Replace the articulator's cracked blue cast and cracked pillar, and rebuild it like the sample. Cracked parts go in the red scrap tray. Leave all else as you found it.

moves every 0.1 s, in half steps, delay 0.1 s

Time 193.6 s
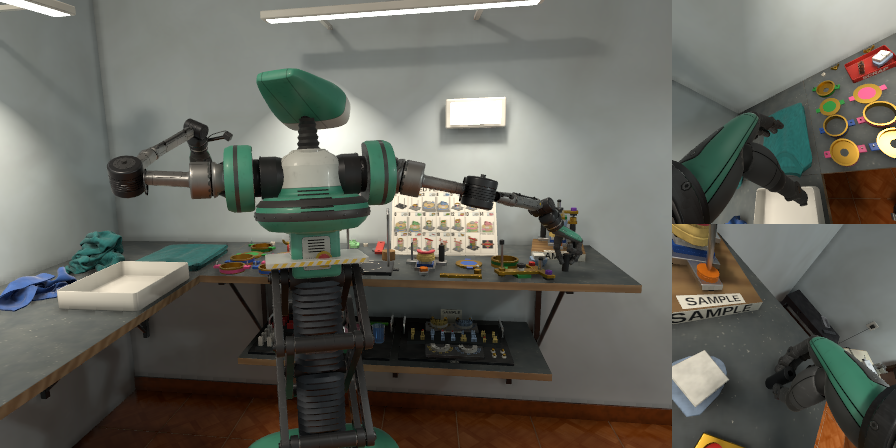C510 R698616678500600499599500511014t515531623i524560625m506559625r490540559l479539554e606547627 L385541702500600500515500401096t515512623i521394624m504394625r487393622l472396602e353525608

R478448506500484500500i499493498r500501498l500501498
R453442513500462500500e486508438
R428442522500440500500t502512497m500494498l500501499
R401452531500416500500i498493498r500501499
R383462538500402500500l500501499
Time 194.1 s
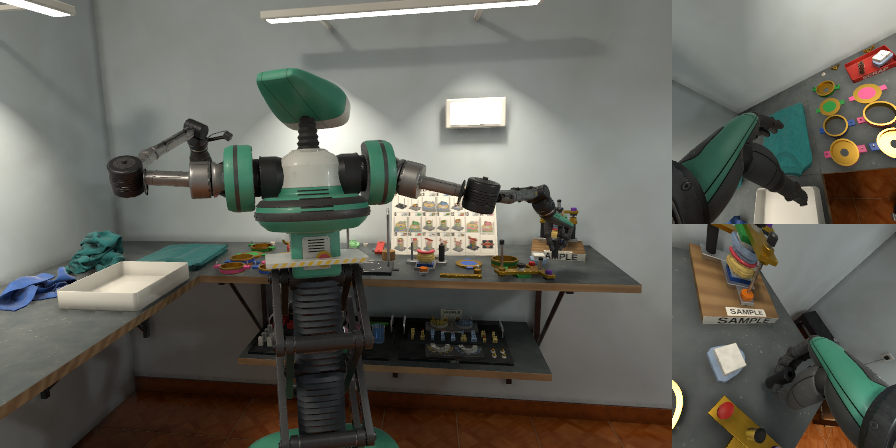C510 R686603681501600499591500541013t514531624i524559625m506559625r490541557l478541552e603547615 L385541702500600500515500401096t515512623i521394624m504394625r487393622l472396602e353525608

R372472543499392502500r500501499e475516451
R369476546501390503500e481522473
R369478546501390503500e490520492
R369478546501390503500t502513496r499502500e498514506
R370478544501390503500e508510523
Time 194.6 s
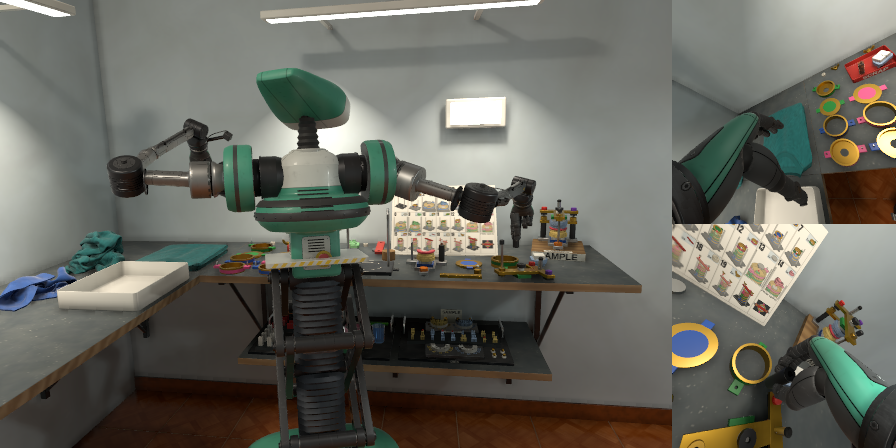C510 R655596692501600499522501597013t515531624i524560626m506559625r490542556l478542551e598551604 L385541702500600500515500401096t515512623i521394624m504394625r487393622l472396602e353525608

R369476546501388503500e514502534
R367478545501388503500e520496545
R366478547501390503500e526488558
R367478545499390502500e528480568
R369480546499390502500e529474581
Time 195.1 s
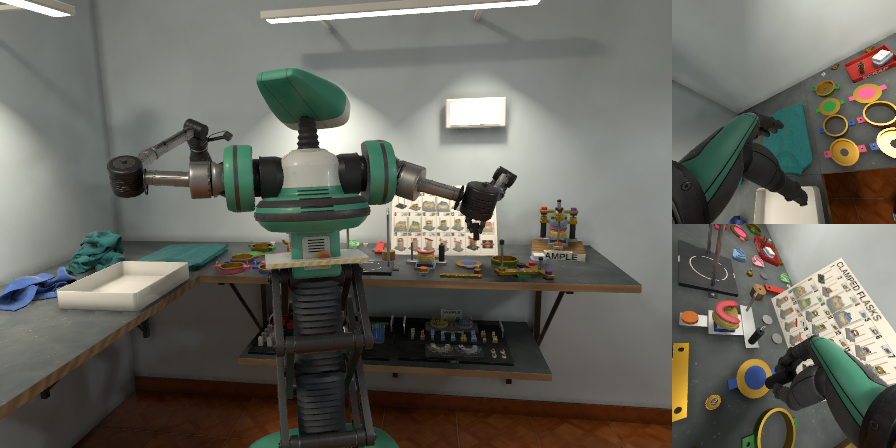C510 R622591702501600500434501575013t515531624i524560626m506559625r490543556l478542551e601551612 L385541702500600500515500401096t515512623i521394624m504394625r487393622l472396602e353525608

R367486545499390502500
R366488547498390504500
R367494545499388502500
R370498544499390502500
R380502539499400502500
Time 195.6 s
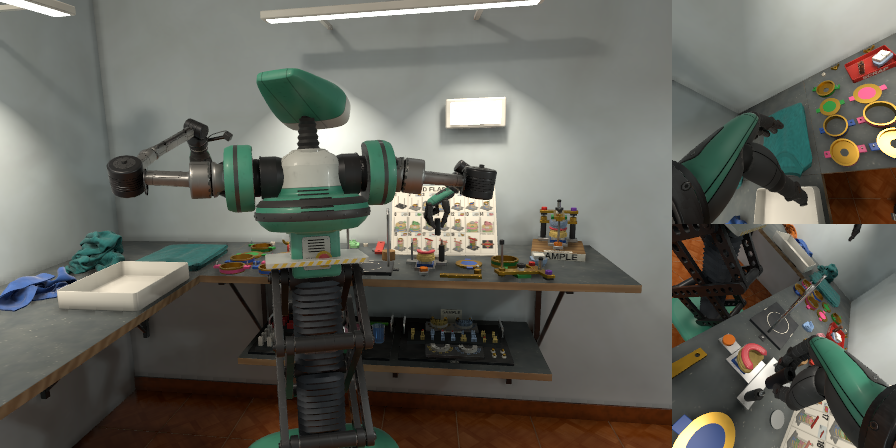C510 R589588713501600500401501488013t515531624i524560626m506559625r490543556l478542551e607540634 L385541702500600500515500401096t515512623i521394624m504394625r487393622l472396602e353525608

R397504535497416501500
R427506524499440502500
R455506514499464502500
R481504505501484503500
hold
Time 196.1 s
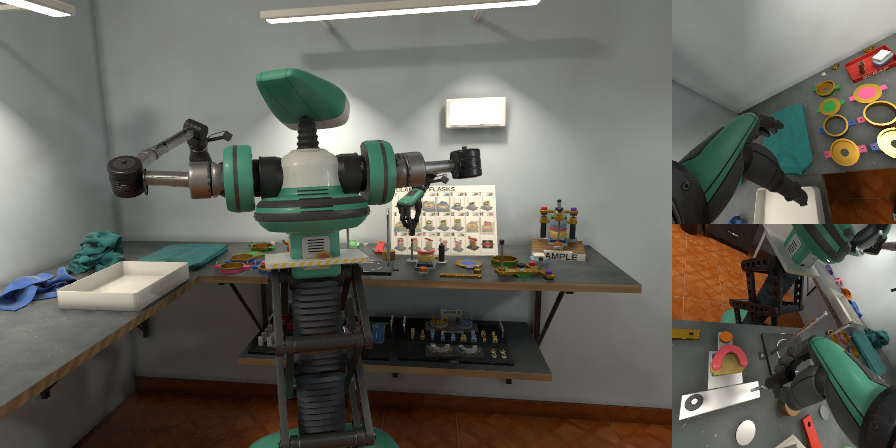C510 R569589719500600499422500437013t515531624i524560626m506559625r490543556l478542551e604528658 L385541703500600500515500401096t515512623i521394624m504394625r487393622l472396602e353525608

hold
Rt503512496i498492497
hold
R502500501
R506502502497500501500
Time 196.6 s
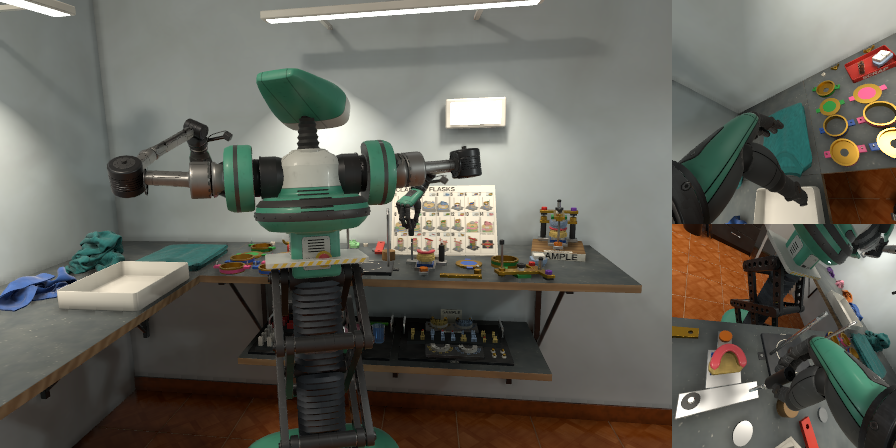C510 R569589719500600500423500437013t516531624i524560625m506558625r490543556l478542551e603527659 L385541703500600500515500401096t515512623i521394624m504394625r487393622l472396602e353525608

R508504501497500503500
R506506500
R502508501
R500510500
R498510499
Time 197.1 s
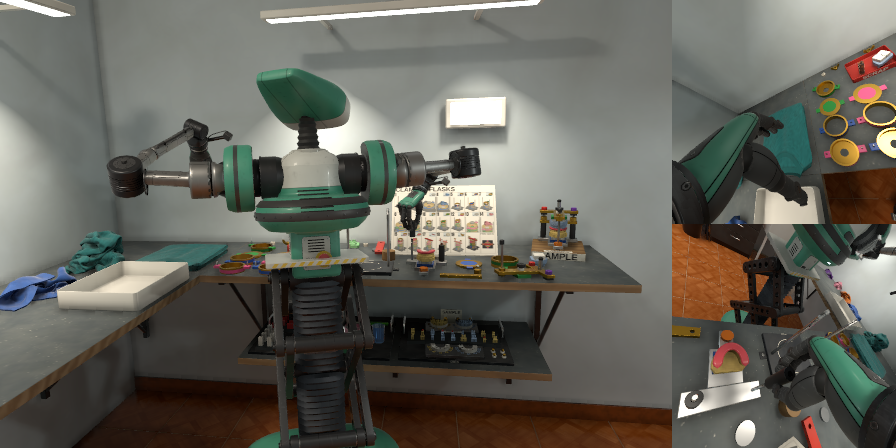C510 R570591719498600498423498437013t516531624i524560625m506558625r490543556l478542551e603527660 L385541702500600500515500401096t515512623i521394624m504394625r487393622l472396602e353525608

R500508500
R500506500t501512497
R500504500
R501504498
R501506498
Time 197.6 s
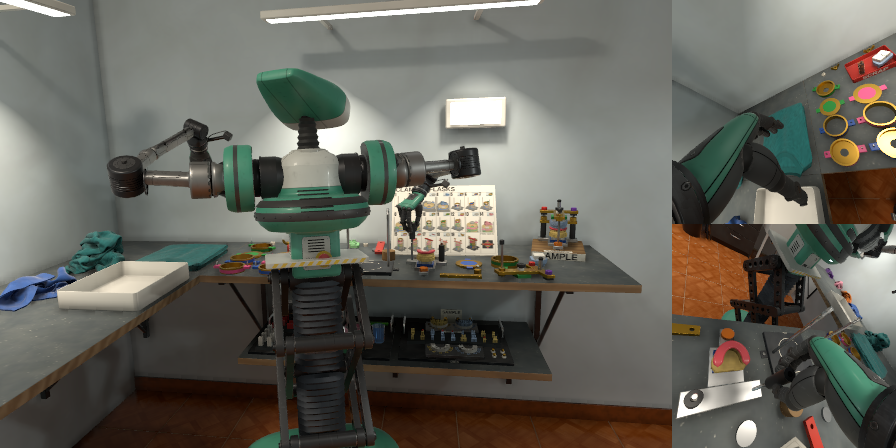C510 R570593719499600498423498437013t515530624i523559625m506558625r490543556l478542551e603528660 L385541702500600500515500401096t515512623i521394624m504394625r487393622l472396602e353525608

hold
R500502500
hold
hold
R500514500
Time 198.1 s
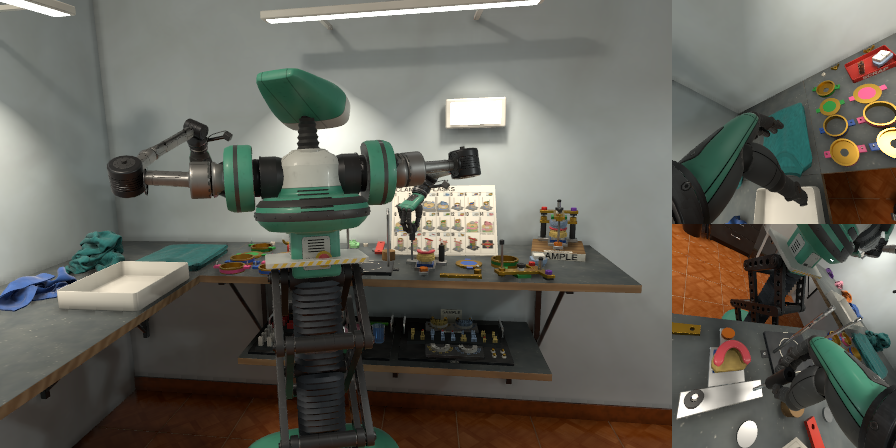C510 R570594719499600498423498437013t515530624i523559625m506558625r490543556l478542551e603528661 L385541702500600500515500401096t515512623i521394624m504394625r487393622l472396602e353525608

R500532500
R500554500
R500566500
R500570500e492514520
R500562500e492518518
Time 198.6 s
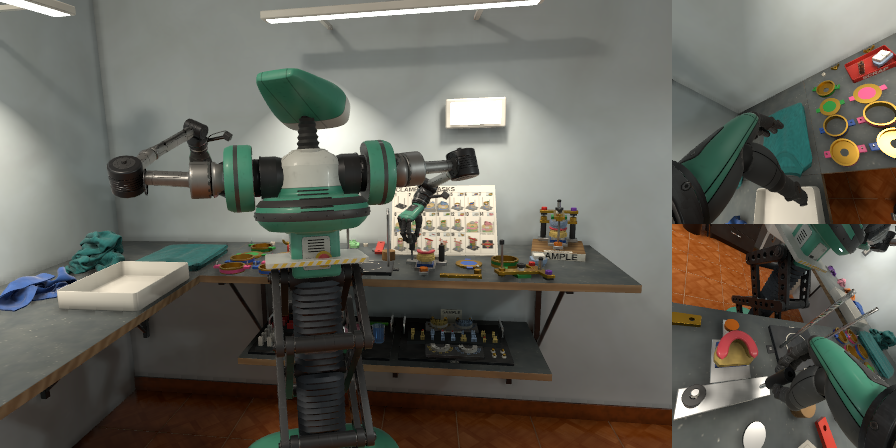C510 R570605719499600498423498437013t515530624i523559625m506558625r490543556l478542551e602529663 L385541702500600500515500401096t515512623i521394624m504394625r487393622l472396602e353525608

R500544500
R500524500
hold
hold
hold
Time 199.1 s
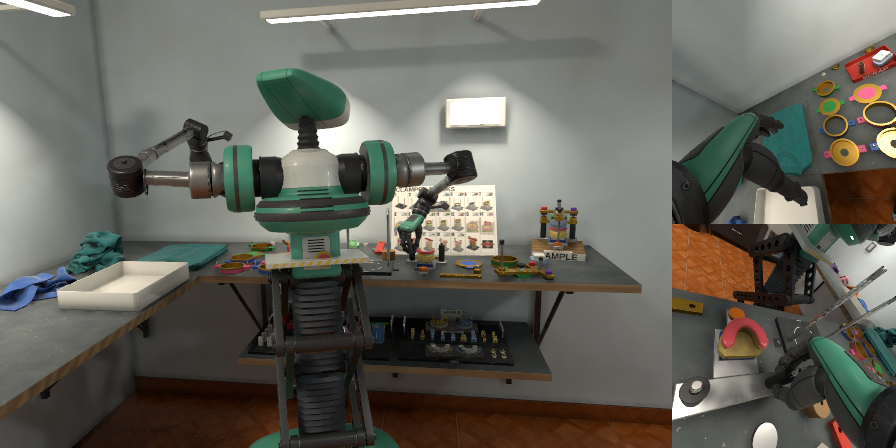C510 R570613719499600498423498436013t515530624i523559625m506558625r490543556l478542551e601531666 L385541702500600500515500401096t515512623i521394624m504394625r487393622l472396602e353525608

hold
Rt501509498i499494498m500496498
R500498500t500503499i500498499m500499499
Rt500499500i500501500m500501500
Rt500499500m500501500
R500498500t500498500i500502500m500502500
R500496500t500498500i500503500m500503500
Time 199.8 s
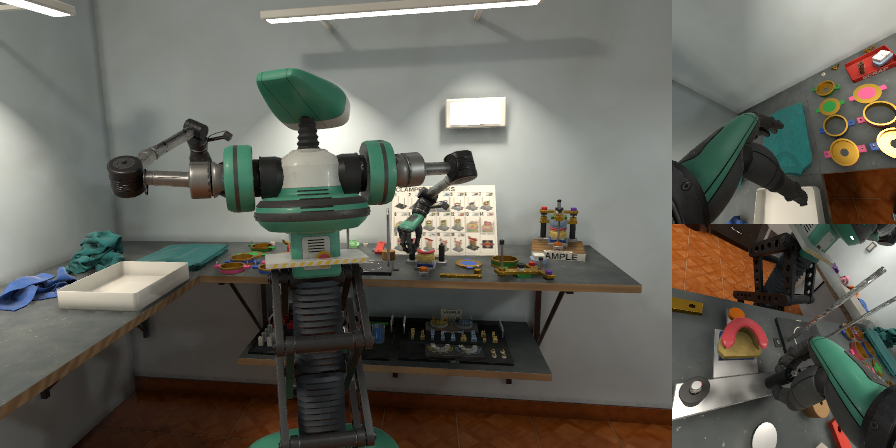C510 R570613719499600498423498436016t515529624i524561625m506560625r490543556l478542551e601531666 L385541702500600500515500401096t515512623i521394624m504394625r487393622l472396602e353525608

R500490500t500494500i500508500m500508500r500499501l500499501
R500480500t500489500i500513500m500514500r500500503
R501462498t501485500i500516500m500517500r500499504l501498505
R501446498t501483500i500517500m500518500r500498507l501499504
R504436495500498500500t500482500i500517500m500518500l501498504
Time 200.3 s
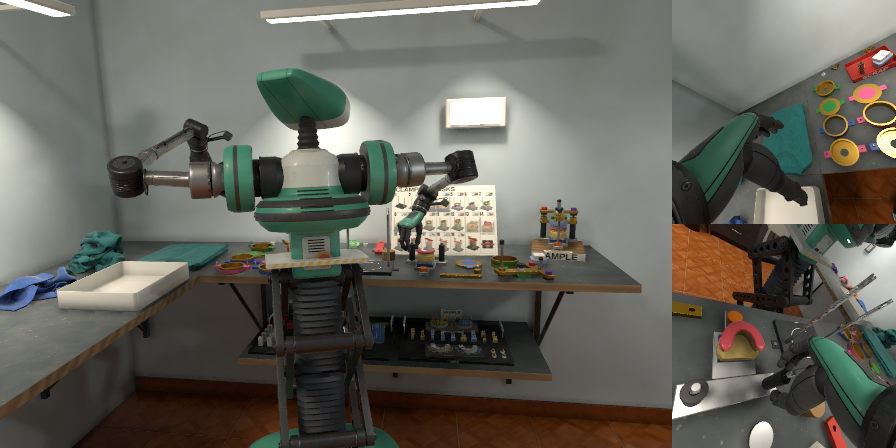C510 R570609719499600498423498436040t515518624i524574625m506573625r490543559l478540552e601531664 L385541703500600500515500401096t515512623i521394624m504394625r487393622l472396602e353525608

R510434487500494500500t500483500i500516500m500516500r500499502l501498503
R524446467500486500500t500490500r500500502l501499503
R538462444499478497500t500496500r500500502
R557480420501470498500
R568492403501462498500l500501501
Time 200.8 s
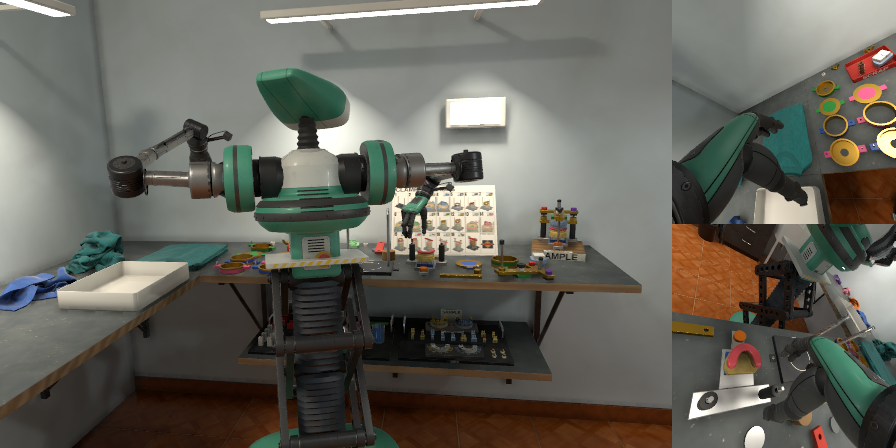C510 R574595713499600499429498430082t515498624i524595626m507595625r490541565l479538558e605530655 L385541703500600500515500401096t515512623i521394624m504394625r487393622l472396602e353525608

R575506392501458498500r500499501
R572516393499458497500
R570536399498460499500l500500501
R565552406498462499500e497486428 Le501500498
R558566416498466499500e497478445
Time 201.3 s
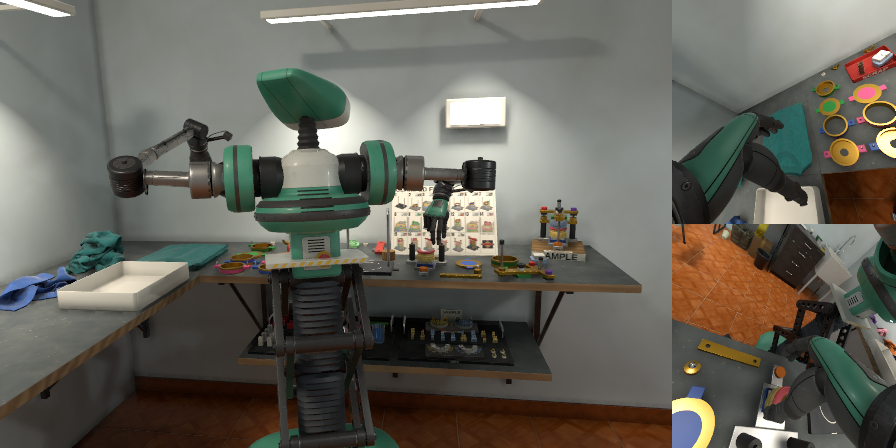C510 R592597688500600500456500410082t515498624i524595626m507595625r490540566l479539559e608535633 L385541702500600500515500401096t515512623i521394624m504394625r487393622l472396602e353525608

R549566429498472499500
R536554450500480500500
R523536466500486500500
R511516483
hold
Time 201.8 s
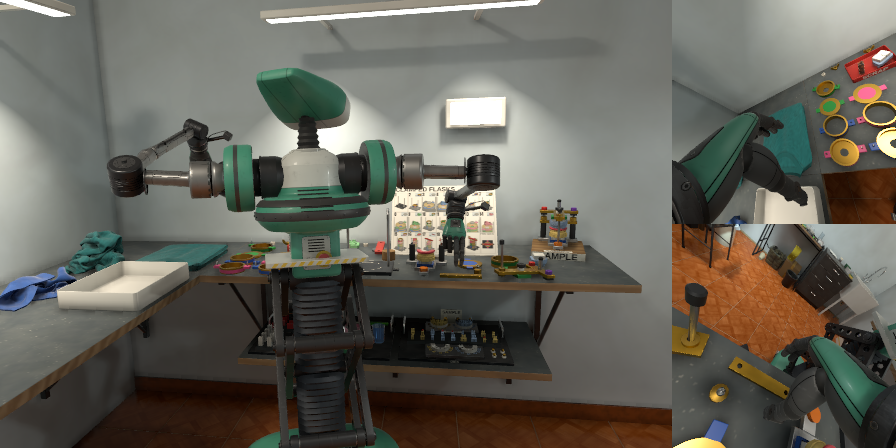C510 R603611673500600500477500403082t515498624i524595626m507595625r490540566l479539560e607532622 L385541702500600500515500401096t515512623i521394624m504394625r487393622l472396602e353525608

R500500500
hold
hold
R501514498t500506500i500495500m500495500
R502532496t500512500i500489500m500489500
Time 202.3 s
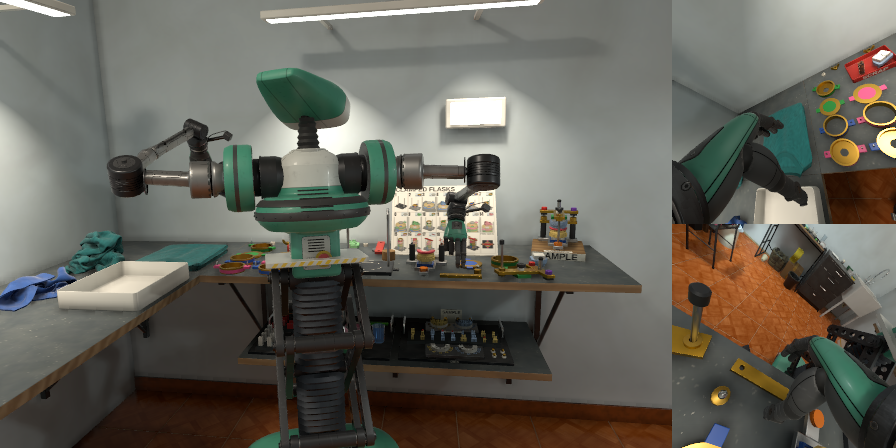C510 R604612672500600500478500402082t515498624i524595626m507595625r490540566l479539560e607532622 L385541702500600500515500401096t515512623i521394624m504394625r487393622l472396602e353525608

R503548497t500512500i500489500m500488500
R503552499t500512500i500489500m500488500
R500544500501500498500t500511500i500488500m500488500
R500528500t500511500i500488500m500488500
R500512500t500509500i500488500m500488500
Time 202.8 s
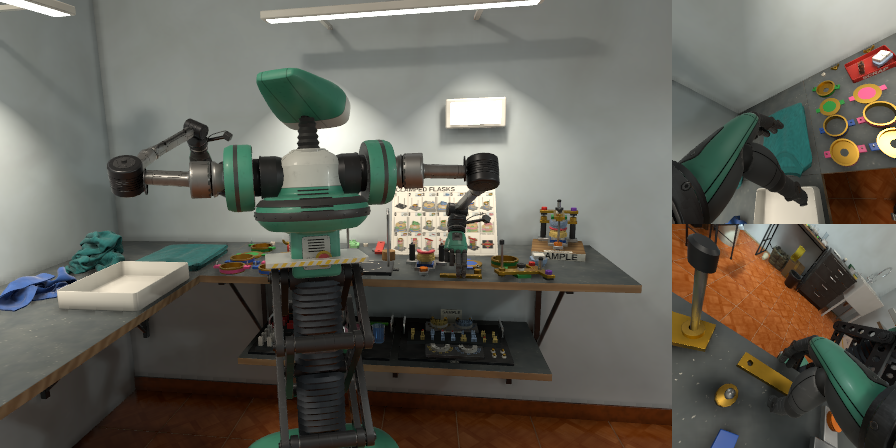C510 R604622671500600500478500402050t515514624i524579626m506579625r490540566l479539560e608532627 L385541703500600500515500401096t515512623i521394624m504394625r487393622l472396602e353525608

Rt500510500i500487500m500488500
Rt500510500i500486500m500490500
Rt500510500i499491499
R502508505502500501500t500499500i499492499m500499500
Rt501508497i498491497m499495497r500500498l500500499
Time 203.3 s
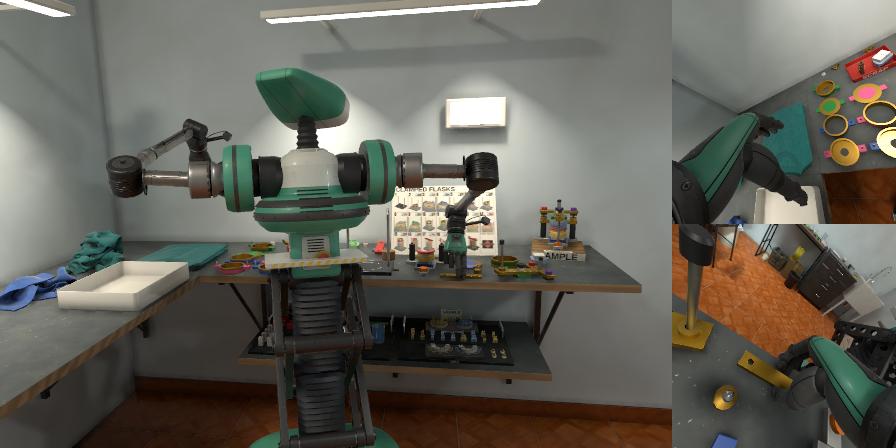C510 R604623670501600499478499403024t515527625i525569627m507563626r490540566l479539560e608532627 L385541702500600500515500401096t515512623i521394624m504394625r487393622l472396602e353525608

Rt502517494i498490497m499488495r500500497l501500497
Rt503525491i498487496m499485493
Ri499489497r500500497l501501497
Rt502525491i499488497m500486494r500500497l501501497
hold
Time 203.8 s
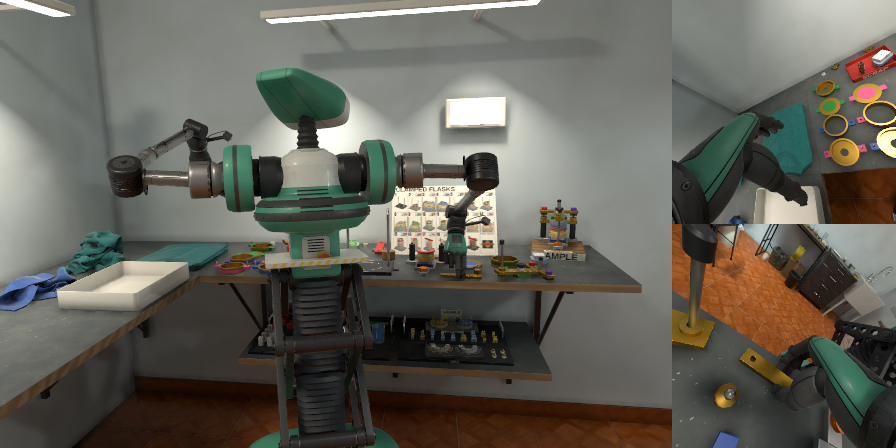C510 R604623671501600499478499403018t516529623i523564625m506562625r490540563l479539557e608532628 L385541702500600500515500401096t515512623i521394624m504394625r487393622l472396602e353525608

R503500503m499485494r500500497l500500498
R503492503t501525491l500500498
R504474502r500501497l500500498
R500452500e496504472
R498434499r500501498l500501498
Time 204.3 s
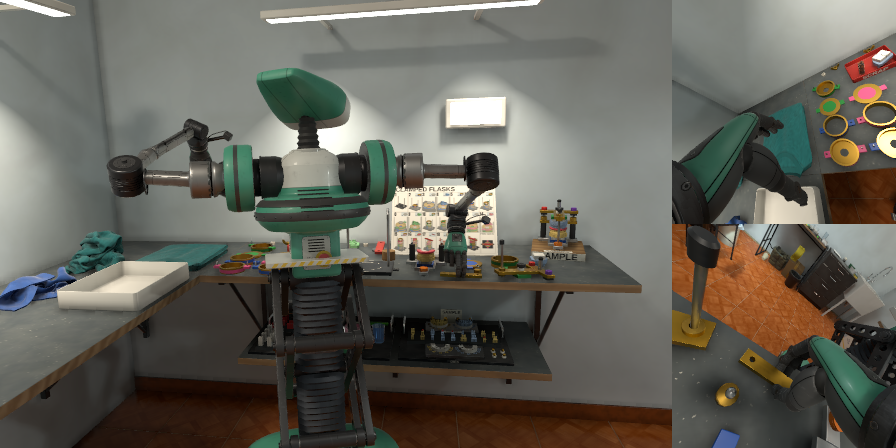C510 R604621671500600499478500403018t515529624i524563625m506562625r490540559l479540553e608531627 L385541703500600500515500401096t515512623i521394624m504394625r487393622l472396602e353525608

R498424499e495490470
R500420500e497472477
R501422498r500501499l500501499e496466488
R500424500e496464488
R496428505e497466492
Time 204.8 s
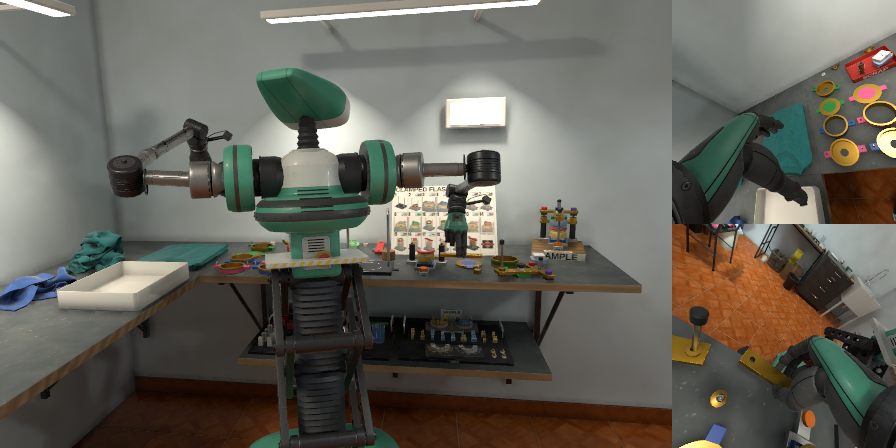C510 R604603671500600500478500403018t515529624i524563625m506562625r490541557l478541551e606528620 L385541702500600500515500401096t515512623i521394624m504394625r487393622l472396602e353525608

R490436520t501525491m500485493r499501499e500468511
R479456541e505476541
R469478571e510490571
R456502597498502499500
R449516613
